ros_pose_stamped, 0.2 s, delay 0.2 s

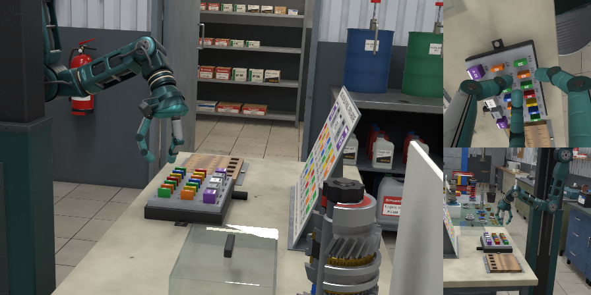R 14 -354 144, -3 -6 -100, 72 69 -6, 29, tips 0 -16 152, 32 18 152, -14 8 153. Base. Camera -1185 -621 480, 96 11 -25, 13 -99 5
pose: {position: {x: 0.0142, y: -0.3543, z: 0.1441}, orientation: {x: -0.390, y: -0.920, z: 0.033, w: 0.004}}
gripper: {position: 0.0293}
thumb: {thumb_x: 0.0000, thumb_y: -0.0156, thumb_z: 0.1522}
index: {index_x: 0.0320, index_y: 0.0185, index_z: 0.1522}
middle: {middle_x: -0.0141, middle_y: 0.0082, middle_z: 0.1530}
base: {forward: 0.0000, left: 0.0000, turn_left: 0.000}

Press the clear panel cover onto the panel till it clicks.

pose: {position: {x: 0.0117, y: -0.3541, z: 0.1444}, orientation: {x: -0.390, y: -0.920, z: 0.033, w: 0.002}}
gripper: {position: 0.0295}
thumb: {thumb_x: 0.0000, thumb_y: -0.0152, thumb_z: 0.1519}
index: {index_x: 0.0316, index_y: 0.0188, index_z: 0.1522}
middle: {middle_x: -0.0139, middle_y: 0.0082, middle_z: 0.1530}
base: {forward: -0.1141, left: 0.0000, turn_left: 0.004}
